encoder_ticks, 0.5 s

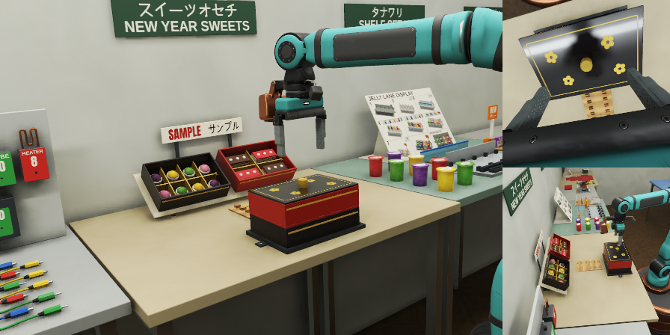R joints -39 -15 104 0 90 18, 405 282 1052, 1 0 -100, -37 93 0, 110. Camera -618 602 1246, 96 -18 -22, -20 -98 -7
1599,1882,3233,2046,3073,2252,110

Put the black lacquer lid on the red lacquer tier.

1599,1888,3182,2046,3120,2253,110
